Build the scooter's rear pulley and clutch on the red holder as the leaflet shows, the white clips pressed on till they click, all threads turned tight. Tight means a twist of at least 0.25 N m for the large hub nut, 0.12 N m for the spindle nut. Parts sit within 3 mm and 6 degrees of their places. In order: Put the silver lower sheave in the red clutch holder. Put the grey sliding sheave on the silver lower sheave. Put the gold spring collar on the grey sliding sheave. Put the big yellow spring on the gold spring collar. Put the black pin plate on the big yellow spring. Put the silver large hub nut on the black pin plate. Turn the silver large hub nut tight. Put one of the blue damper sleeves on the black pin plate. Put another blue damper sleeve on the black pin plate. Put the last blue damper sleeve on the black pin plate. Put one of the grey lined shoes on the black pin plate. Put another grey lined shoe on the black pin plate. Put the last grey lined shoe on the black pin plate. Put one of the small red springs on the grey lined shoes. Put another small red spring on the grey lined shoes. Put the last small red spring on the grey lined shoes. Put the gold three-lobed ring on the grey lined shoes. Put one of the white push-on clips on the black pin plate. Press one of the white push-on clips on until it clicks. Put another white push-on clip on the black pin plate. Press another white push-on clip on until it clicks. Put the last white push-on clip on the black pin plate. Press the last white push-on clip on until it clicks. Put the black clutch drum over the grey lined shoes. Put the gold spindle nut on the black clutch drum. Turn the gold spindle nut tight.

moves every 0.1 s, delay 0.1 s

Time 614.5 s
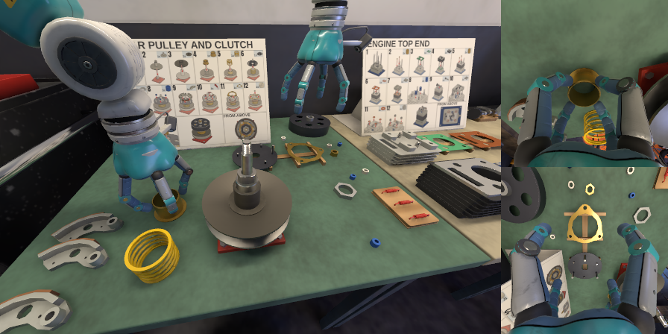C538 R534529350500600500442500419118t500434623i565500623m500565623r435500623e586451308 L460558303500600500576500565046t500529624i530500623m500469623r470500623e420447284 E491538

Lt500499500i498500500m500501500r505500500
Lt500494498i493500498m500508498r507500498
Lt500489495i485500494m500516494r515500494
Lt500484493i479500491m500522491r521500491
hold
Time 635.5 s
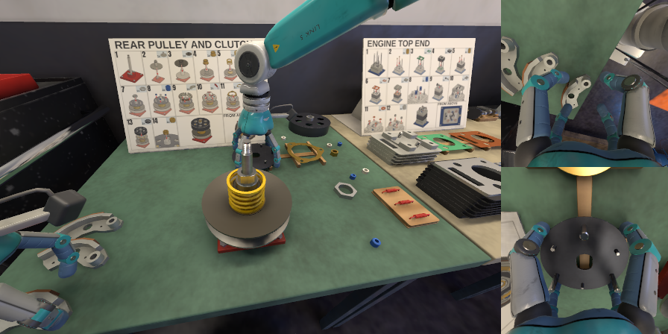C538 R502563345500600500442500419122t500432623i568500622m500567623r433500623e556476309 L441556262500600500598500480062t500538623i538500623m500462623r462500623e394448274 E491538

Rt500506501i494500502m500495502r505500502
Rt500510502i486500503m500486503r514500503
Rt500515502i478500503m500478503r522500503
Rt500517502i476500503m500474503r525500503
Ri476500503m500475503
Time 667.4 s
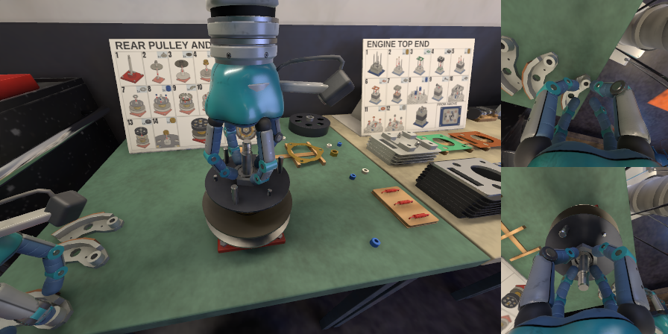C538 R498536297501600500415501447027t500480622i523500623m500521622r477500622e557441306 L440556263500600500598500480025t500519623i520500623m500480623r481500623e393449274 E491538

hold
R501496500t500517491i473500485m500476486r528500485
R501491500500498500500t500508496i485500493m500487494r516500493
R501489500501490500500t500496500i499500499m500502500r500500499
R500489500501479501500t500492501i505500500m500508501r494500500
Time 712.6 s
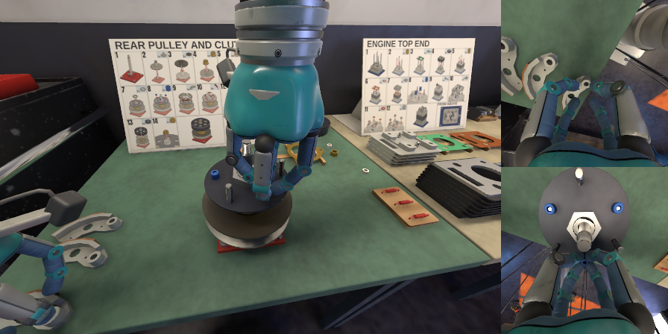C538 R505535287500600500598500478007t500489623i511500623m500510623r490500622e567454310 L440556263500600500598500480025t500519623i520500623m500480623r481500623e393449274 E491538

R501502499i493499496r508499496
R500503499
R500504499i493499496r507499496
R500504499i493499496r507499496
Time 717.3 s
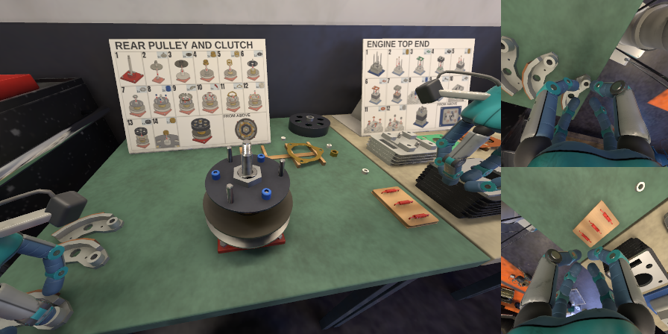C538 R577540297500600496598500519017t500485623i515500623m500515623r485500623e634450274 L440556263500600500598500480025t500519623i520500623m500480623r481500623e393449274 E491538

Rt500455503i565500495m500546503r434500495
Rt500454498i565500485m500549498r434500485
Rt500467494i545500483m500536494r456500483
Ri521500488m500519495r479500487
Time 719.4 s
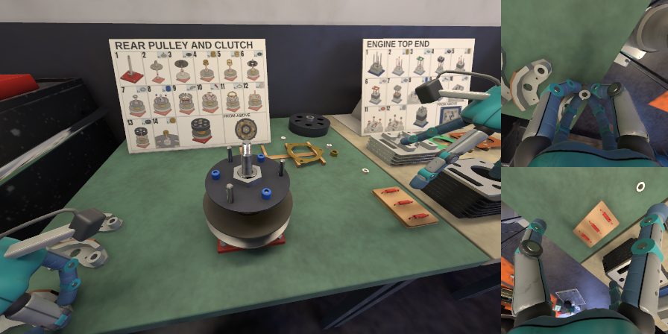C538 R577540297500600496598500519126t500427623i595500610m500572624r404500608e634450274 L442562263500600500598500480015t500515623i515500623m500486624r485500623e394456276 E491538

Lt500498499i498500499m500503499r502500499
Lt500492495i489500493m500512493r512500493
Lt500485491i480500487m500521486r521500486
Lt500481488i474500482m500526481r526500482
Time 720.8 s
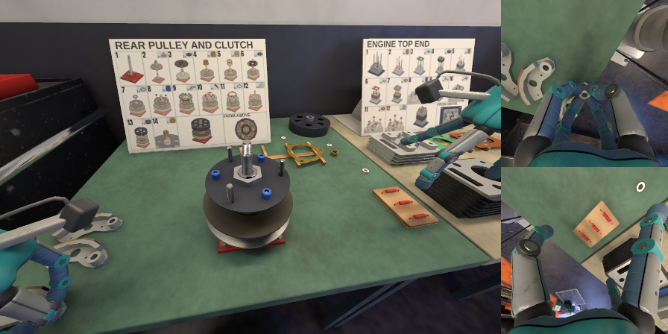C538 R577540297501600496598500519109t500439623i595500610m500562623r404500608e634450274 L442557263500600500598500479009t500512623i512500623m500489623r489500623e395450275 E491538

Rt500505500m500488500 L527461514500508500500
Rt500505500m500488500 L533462517501511500500
Rt500506500m500488500 L536464518500512500500
Rt500507500m500488500 L536465519500513500500
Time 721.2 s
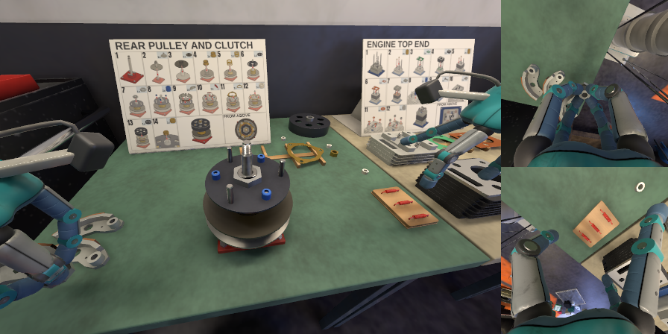C538 R577540297500600496598500519089t500446623i595500610m500549623r404500608e634450274 L452541268500600500595500468009t500512623i512500623m500489623r489500623e405433274 E491538

Rt500508500m500488500 L537465519500514500500
Rt500508500m500488500 L537467519500515500500
Rt500508500m500490500 L538469519500515500500
Rt500511500m500495500 L540473521500515500500
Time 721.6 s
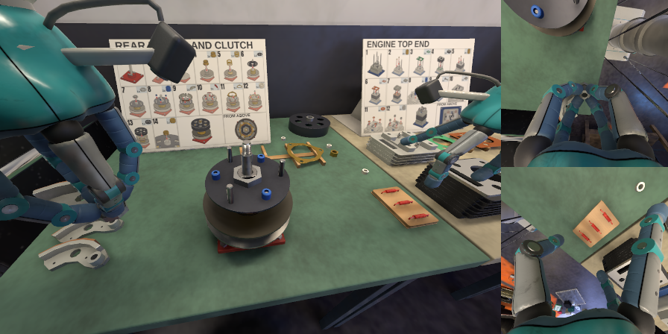C538 R577540297500600496598500519067t500455623i595500610m500535623r404500608e634450274 L469526277500600500586500449009t500512623i512500623m500489623r489500623e415424273 E491538

Rt500512500m500496500 L542479522500515500500e526503507
Rt500512500 L545486523500514499500e532508509
Rt500502499i501500499m500493498r501500501 L546490523501513499500
Rt500503500m500499500r501500500 L546493523501512500500
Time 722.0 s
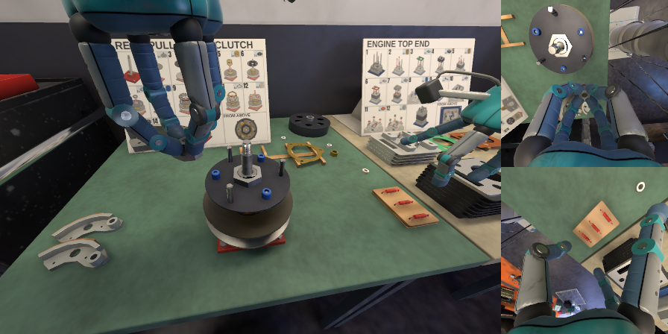C538 R577540297500600496598500519048t500468623i595500610m500529623r404500608e634450274 L487517287500600499573499431009t500512623i512500623m500489623r489500623e426426276 E491538

Rt500503499m500496499r501500501 L544495522501511500500
Rt500508498i499500501m500493498r503500503 L537500519500508500500
Rt500501500i502500498m500501500r499500499 L528507515500506500500
Rt500499501m500504501 L517516508501504499500
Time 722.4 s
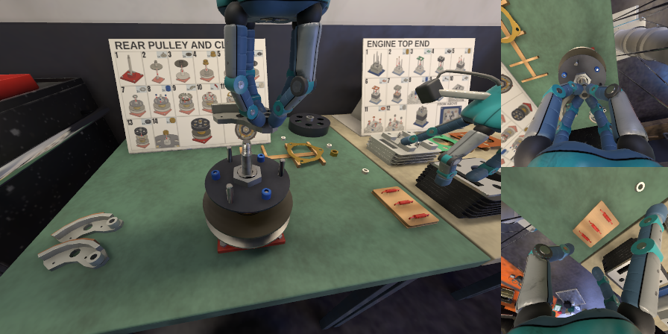C538 R577540297500600496598500519039t500472622i594500611m500525622r404500609e634450274 L505516296500600499561500421009t500512623i512500623m500489623r489500623e441433280 E491538

L507522503
Ri503500497 L501521500
L500515500
L500507499
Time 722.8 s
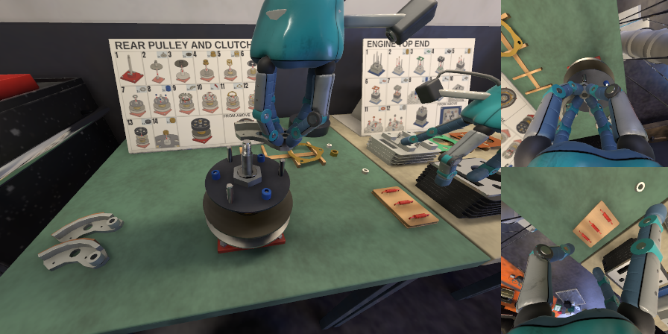C538 R577540297500600496598500519043t500471623i594500611m500528623r404500609e634450274 L510524299500600500558499419009t500512623i512500623m500489623r489500623e446440282 E491538

L500501499
hold
hold
L500499500501501501500
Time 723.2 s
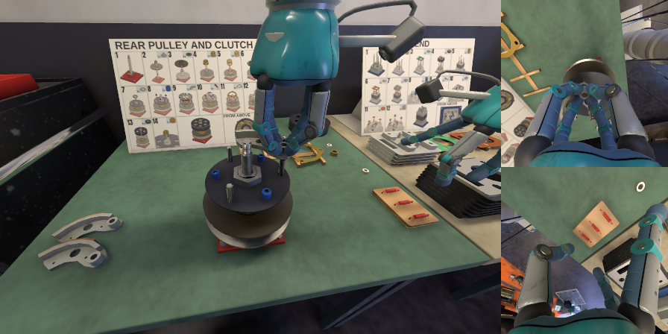C538 R577540297500600496598500519043t500471623i594500610m500528623r404500608e634450274 L510526299500600500558500419009t500512623i512500623m500489623r489500623e447442282 E491538

L500500499501502502500
L501500498502503502500
L501501499502504502500
L501501499502503502500
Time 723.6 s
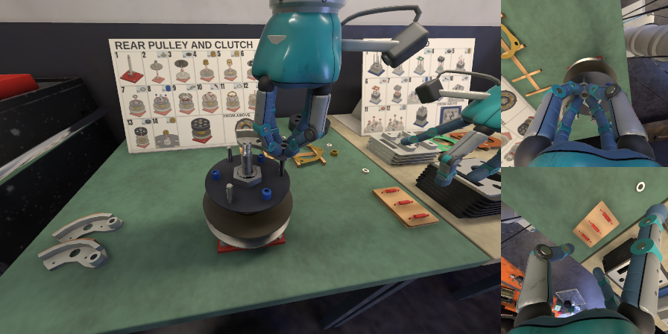C538 R577540297500600496598500519043t500471623i594500610m500528623r404500608e634450274 L510527299498600502555503417009t500512623i512500623m500489623r489500623e448441282 E491538

hold
L500500499
L500500499
L500501499e499505502
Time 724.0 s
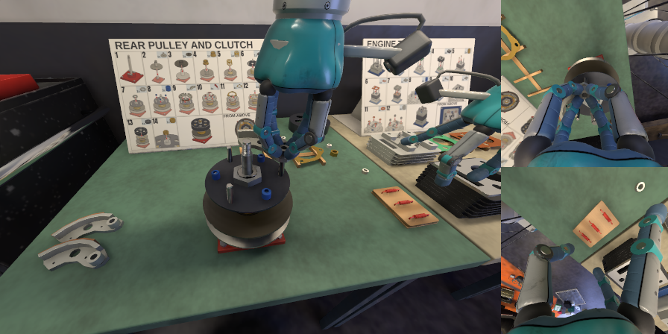C538 R577540297500600496598500519043t500471623i594500610m500528623r404500608e634450274 L510528299497600503554504416009t500512623i512500623m500489623r489500623e449442282 E491538

L500503499e497508503
L500504499e498509503
L500504499
L500503500
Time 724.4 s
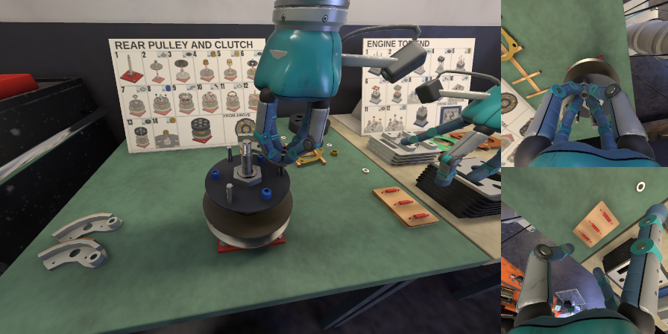C538 R577540297500600496598500519043t500471623i594500610m500528623r404500608e634450274 L510530299497600503554504416009t500512623i512500623m500489623r489500623e449444283 E491538

L500503499
L500504499
L500504499
L500504499
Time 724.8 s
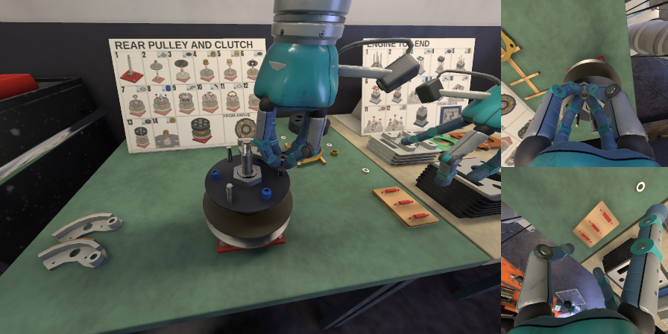C538 R577540297500600496598500519043t500471623i594500610m500528623r404500608e634450274 L510532299497600503554504416009t500512623i512500623m500489623r489500623e449446283 E491538

L500504499
L500504500
L500504500
L500503499
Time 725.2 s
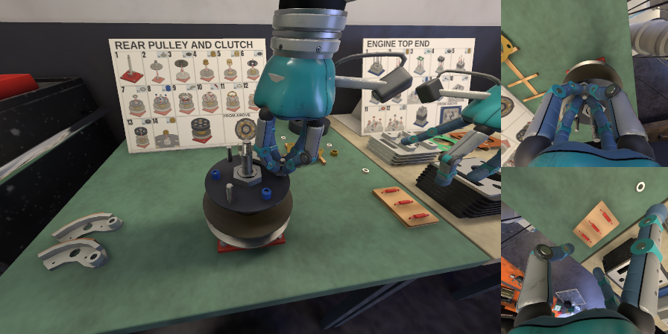C538 R577540297500600496598500519043t500471623i594500610m500528623r404500608e634450274 L510534299497600503554504416009t500512623i512500623m500489623r489500623e449447283 E491538

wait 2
Lt500487492i482501489m500519488r519501488
Lt500495498i493500497m500507497r507500497
Lt500501500i501500500m500499500r499500500
Lt500502500i502500500m500498500r498500500
Lt500502500i502500500r498500500
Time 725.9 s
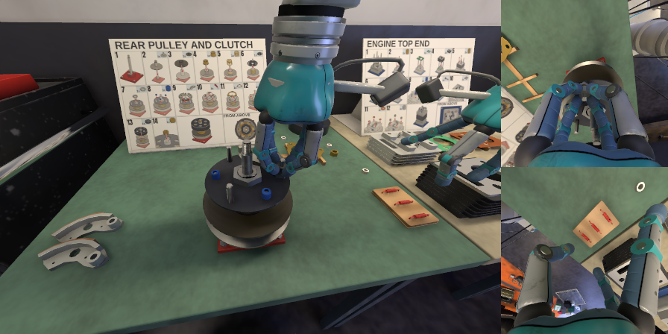C538 R577540297500600496598500519043t500471623i594500610m500528623r404500608e634450274 L510535299497600503554504416012t500513623i513500623m500488624r487500623e450448284 E491538

Lm500499499
L500498500
L500494500
L500488499
L500481499
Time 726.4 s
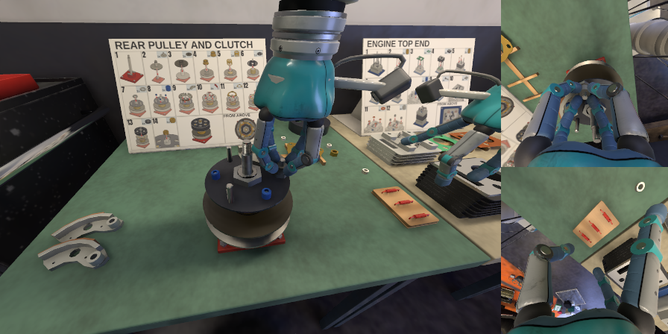C538 R577540297500600496598500519043t500471623i594500610m500528623r404500608e634450274 L510533299497600503554504416015t500515623i515500623m500486623r486500623e449447283 E491538

L498477499499499500500m500498501r499500500
L493477497499497500500
L486480495500495500500
L474486492500494500500i501500500m500499500r499500500
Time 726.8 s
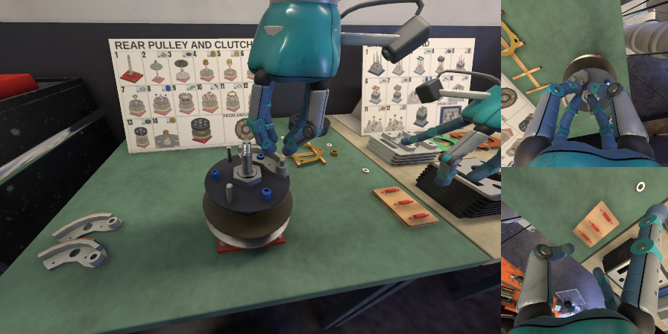C538 R577540297500600496598500519043t500471623i594500610m500528623r404500608e634450274 L508525298497600502556504417016t500515623i515500623m500485623r486500623e446442283 E491538

L463493489500492500500
L455501486499489499500e462485496
L453508485499488499500
L449518485499486501500i493500498
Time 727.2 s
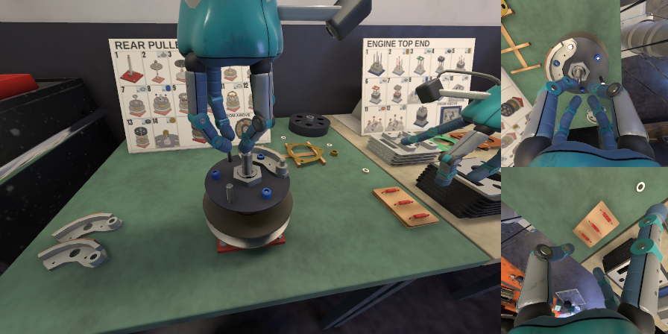C538 R577540297500600496598500519043t500471623i594500610m500528623r404500608e634450274 L493522294500600503567502426017t500515623i528500626m500484623r485500623e433435281 E491538

L448529483497485502500i479500495
L457526487499485500500i492500498
L461527487499485500500i498500499
L461528487499486500500e476509498
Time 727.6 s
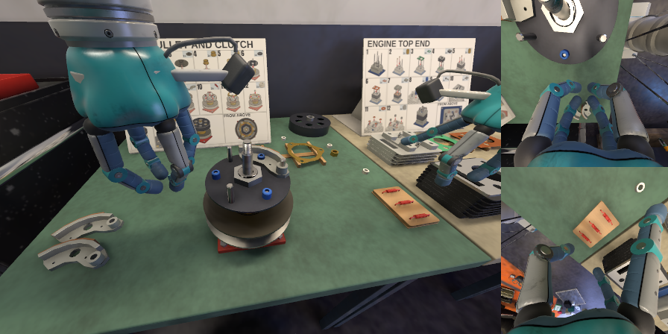C538 R577540297500600496598500519043t500471623i594500610m500528623r404500608e634450274 L473533288498600501581502442017t500515623i515500623m500484623r485500623e418435279 E491538

L459528488500487499500i501500500e477511497
L460528488500487499500
L461527487500488500500t500501500
L465524488500491500500
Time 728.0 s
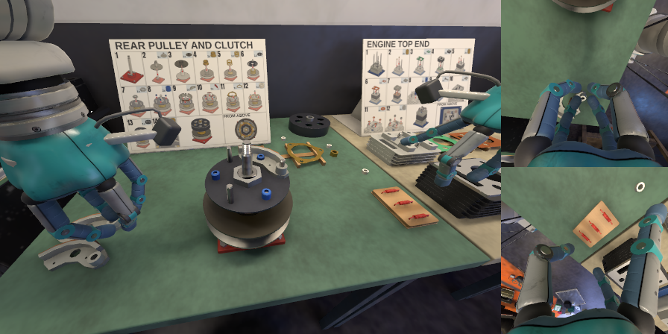C538 R577540297500600496598500519043t500471623i594500610m500528623r404500608e634450274 L455547282500600500592500460017t500515623i515500623m500484623r485500623e407440278 E491538

L470521491500493500500
L477516493500495500500
L485510495
L492504497500499500500
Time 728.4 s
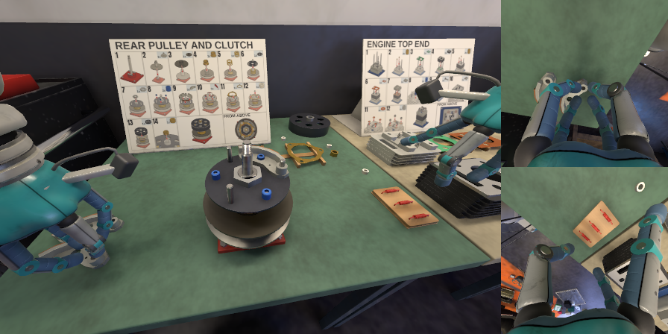C538 R577540297500600496598500519043t500471623i594500610m500528623r404500608e634450274 L443555279500600500595500469018t500516623i515500623m500484623r485500623e396447275 E491538

hold
L500499499
hold
L500500500t500504500i504500500m500496500r496500500
L501505501e506503504
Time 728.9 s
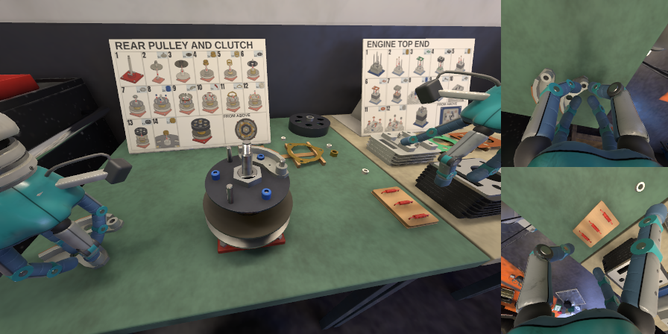C538 R577540297500600496598500519043t500471623i594500610m500528623r404500608e634450274 L442556278500600500595500469018t500516623i516500623m500484623r485500623e395448275 E491538

L501511501r496500500e505509505
L501512501
L500510500
L500505499
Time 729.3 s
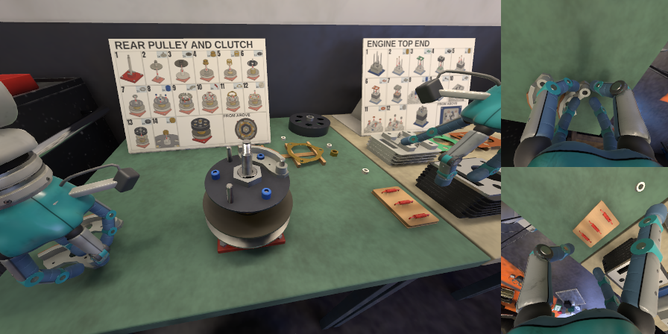C538 R577540297500600496598500519043t500471623i594500610m500528623r404500608e634450274 L442561279500600500595500469025t500520623i519500623m500481623r481500623e396451276 E491538

hold
hold
Lt500495500i497500500m500504500r505500500
Li496500500m500505500
Lt500495500i496500500m500505500r506500500
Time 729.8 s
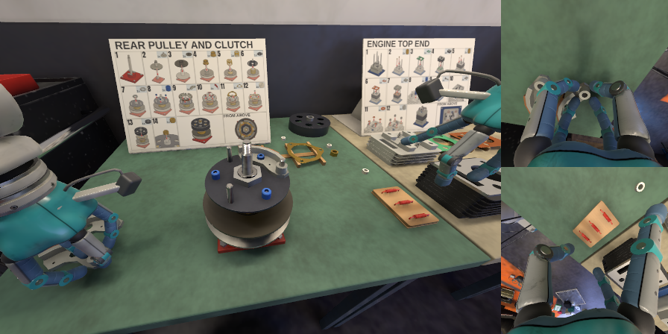C538 R577540297500600496598500519043t500471623i594500610m500528623r404500608e634450274 L442562279500600500595500469022t500518623i518500623m500482623r482500623e396453276 E491538

Lt500495500i495500500m500506500r506500500
Lt500495500i495500500m500506500r506500500
Lt500495500i495500500m500506500r506500500
Lt500500499i497500500m500501499r501500499
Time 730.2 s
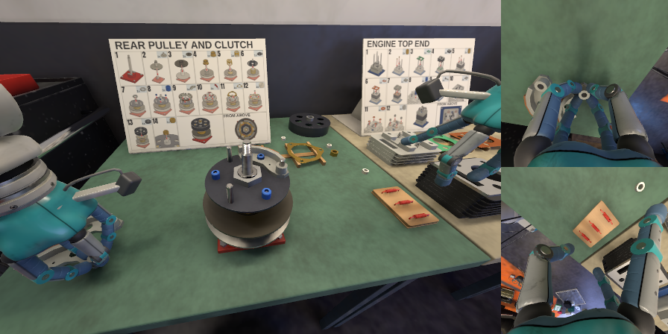C538 R577540297500600496598500519043t500471623i594500610m500528623r404500608e634450274 L442562279500600500595500469012t500513624i514500623m500487624r487500624e396453276 E491538

Lt500492496i490500495m500511494r511500494
Lt500486491i481500488m500521486r521500486
Lt500481488i475500482m500527481r527500481
Li476500483m500526482r526500482
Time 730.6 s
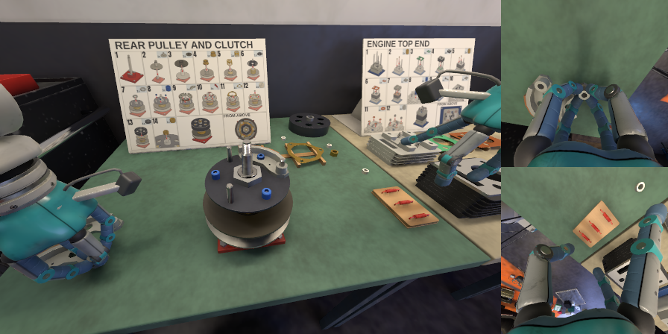C538 R577540297500600496598500519043t500471623i594500610m500528623r404500608e634450274 L442562279500600500595500469009t500511623i512500623m500488623r489500623e396453276 E491538

Lt500483489i477500484m500525483
Lr525500483
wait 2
L500493500
L501485500500499500500
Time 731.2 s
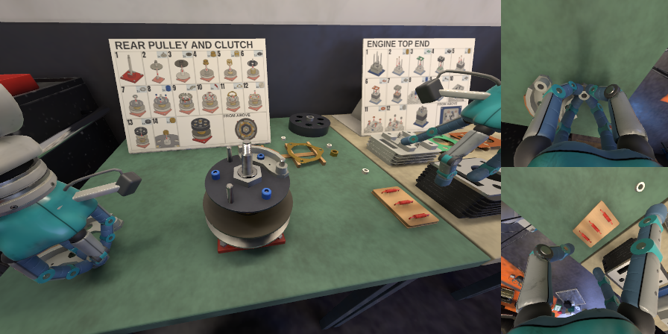C538 R577540297500600496598500519043t500471623i594500610m500528623r404500608e634450274 L442562279500600500595500469009t500511623i512500622m500488623r489500623e396453276 E491538

L504475501500496500500
L508467504500491500500
L517460510500483501500e509471496
L526458515500476501500e517472499
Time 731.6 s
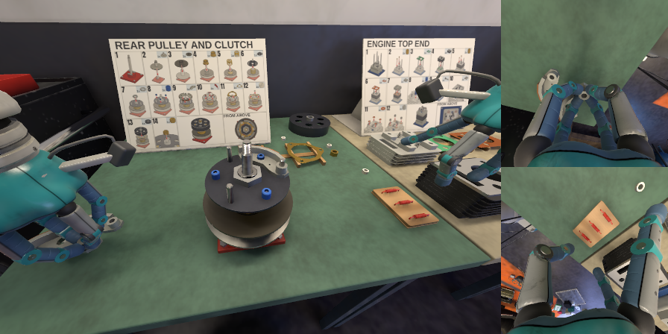C538 R577540297501600496598500519043t500471623i594500610m500528623r404500608e634450274 L445550280500600500598500479009t500511622i512500622m500488623r489500623e395445274 E491538

L532459518500471501500e519475500
L533460519500467500500e521479500
L534460519500465500500
L534462519500464501500
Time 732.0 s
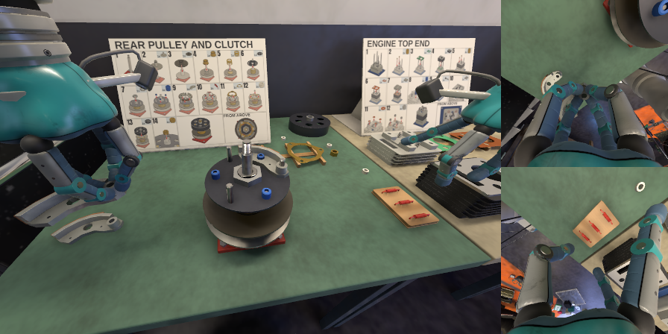C538 R577540297501600496598500519043t500471623i594500610m500528623r404500608e634450274 L458532288500600500597500525009t500511622i512500622m500488623r489500623e403434274 E491538

L537465521500464501500
L539470523500465500500
L542477524500467500500
L543484524500471500500
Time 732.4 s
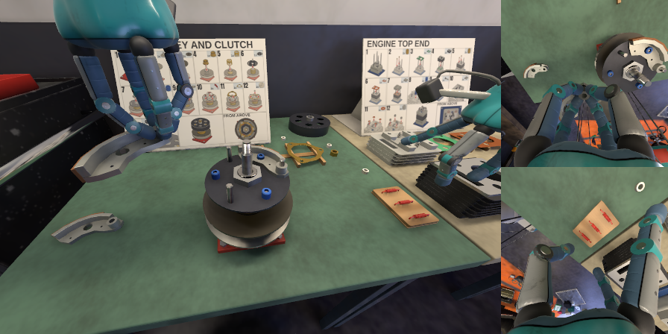C538 R577540297501600496598500519043t500471623i594500610m500528623r404500608e634450274 L475518298500600500571500571009t500511622i512500622m500488623r489500623e416427275 E491538

L538494521500477500500
L529503517501484500500
L517514509501491500500e523510506
L507522503500495500500e515512506
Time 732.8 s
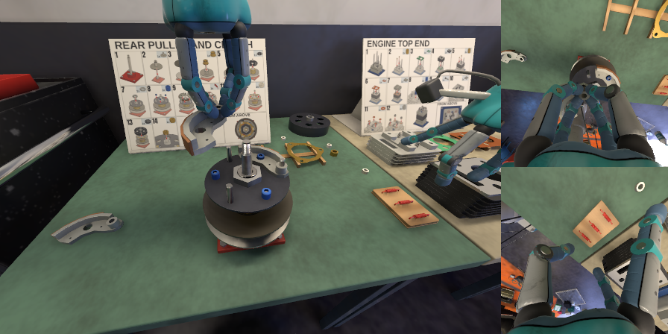C538 R577540297500600496598500519043t500471623i594500610m500528623r404500608e634450274 L490518307500600500546500589009t500511622i512500622m500488623r489500623e431430279 E491538

L502522500
L500516500
L500507500501500500500
L500501499
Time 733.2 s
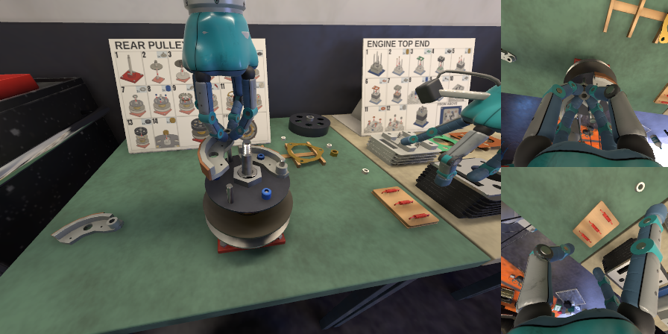C538 R577540297500600496598500519043t500471623i594500610m500528623r404500608e634450274 L491527308500600500543500590009t500511622i512500622m500488623r489500623e436434281 E491538

hold
hold
hold
L500499499499501500500
L500500499497503500500
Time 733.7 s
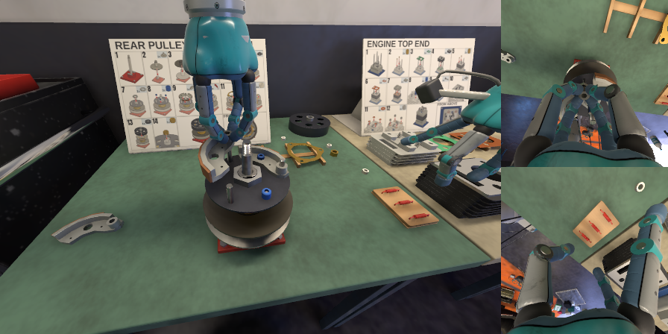C538 R577540297500600496598500519043t500471623i594500610m500528623r404500608e634450274 L491527307500600500543500590009t500511622i512500622m500488623r489500623e436435281 E491538

L500501499497503500500
L500501499497503500500
L500501499
L500501499
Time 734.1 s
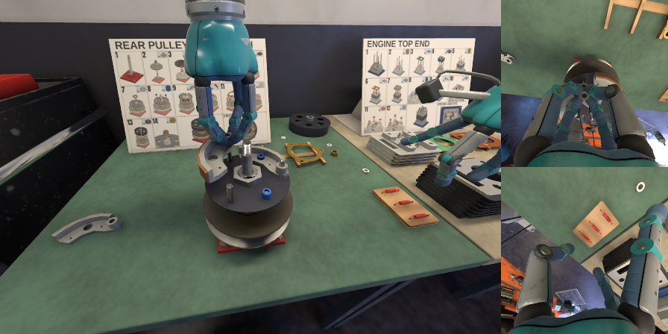C538 R577540297500600496598500519043t500471623i594500610m500528623r404500608e634450274 L491528307500600496546504589009t500511622i512500622m500488623r489500623e435437282 E491538

L500502499
L500504499
L500504499
L500504499
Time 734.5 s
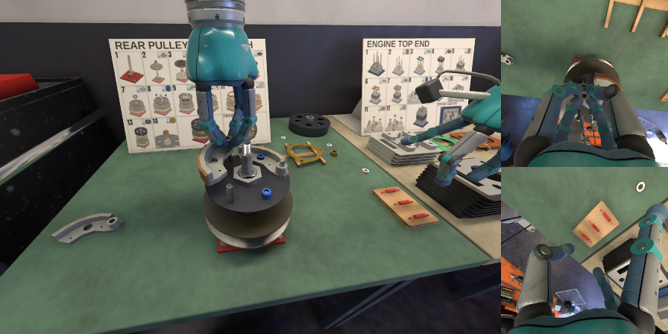C538 R577540297500600496598500519043t500471623i594500610m500528623r404500608e634450274 L491529307500600495547504588009t500511622i512500622m500488623r489500623e435438282 E491538

L500504499
L500504499
L500504500
L500503499
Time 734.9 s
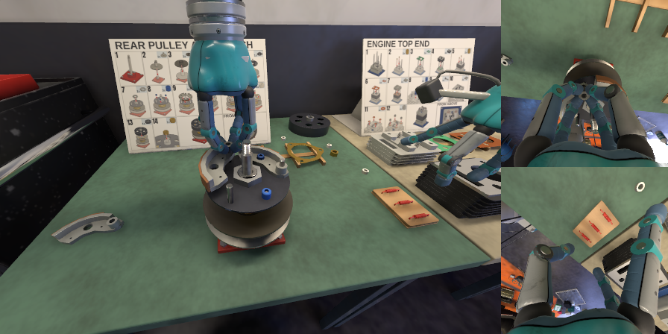C538 R577540297500600496598500519043t500471623i594500610m500528623r404500608e634450274 L491532307500600496547504588009t500511622i512500622m500488623r489500623e436439283 E491538

L500503499
L500504499
L500504499t500484491m499525483
L500503500m499525483
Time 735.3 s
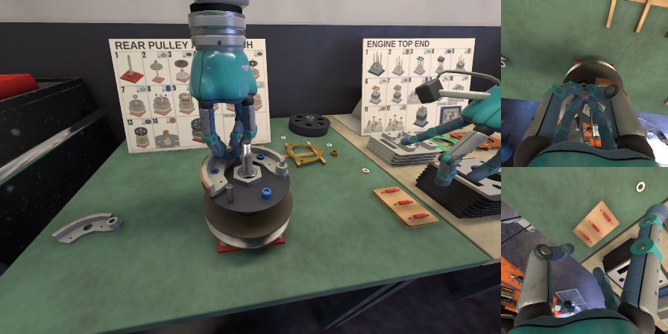C538 R577540297500600496598500519043t500471623i594500610m500528623r404500608e634450274 L491534307500600495547504588009t500511622i512500622m500488623r489500623e436441283 E491538

L500501500t500484490i477499484m499525483r525499483
Li477499484m499525483r525499483
L500499499i477499484m499525483r525499483
Li477499484m499525483r525499483
Lt500487493i482499489m499520488r520499488
Lt500496498i493500497m500507497r507500497
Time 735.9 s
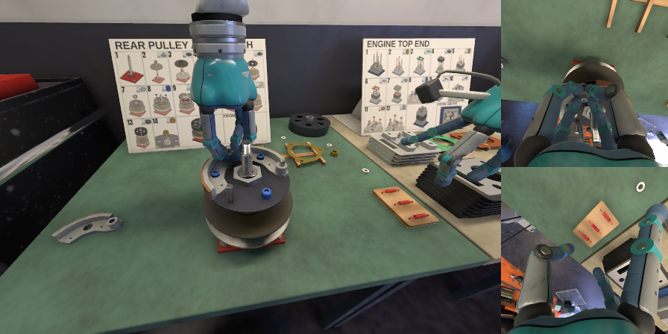C538 R577540297500600496598500519043t500471623i594500610m500528623r404500608e634450274 L491535307500600496547504588010t500511623i512500622m500488623r489500623e436442283 E491538

Lt500501500i501500500m500499500r499500500
Lt500502500i502500500m500498500r498500500
Lt500502500i502500500m500498500r498500500
Lm500499499
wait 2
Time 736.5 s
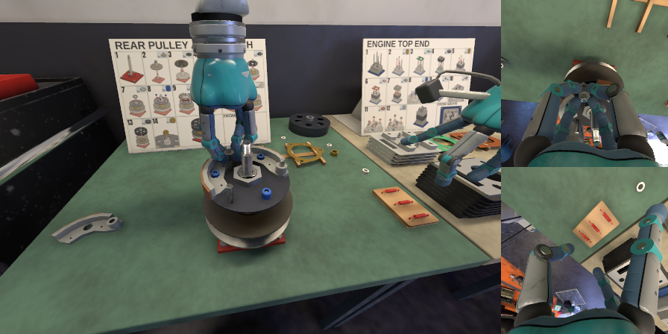C538 R577540297500600496598500519043t500471623i594500610m500528623r404500608e634450274 L491535307500600495547504588015t500514623i515500623m500486623r486500624e436442283 E491538

L501498499i499500499
L501493499
L500487499500501500500
L497481499500505500500
L494480498501510500500i501500501r499500500
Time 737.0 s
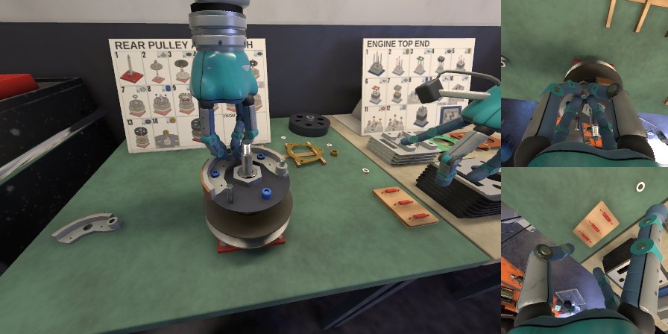C538 R577540297500600496598500519043t500471623i594500610m500528623r404500608e634450274 L491533307500600495547504588015t500514623i514500622m500485623r486500624e436440283 E491538

L483489495501519500500t500501500m500499501
L473499492500528500500
L469507491500535499500t500501500
L470512491500539499500
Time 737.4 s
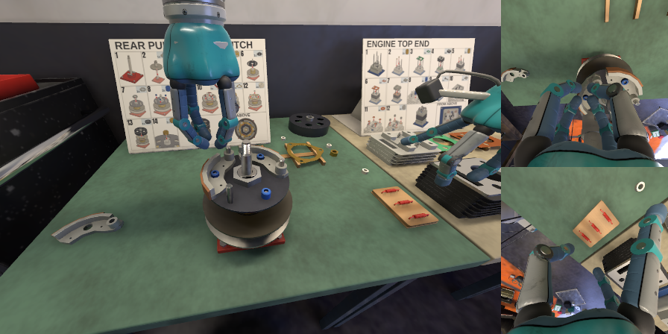C538 R577540297500600496598500519043t500471623i594500610m500528623r404500608e634450274 L484528305498600496570504572016t500515623i515500623m500485623r485500624e428437282 E491538

L473513491501541499500e477507499
L475513492501542499500
L476513493500541500500
L476514493500541500500
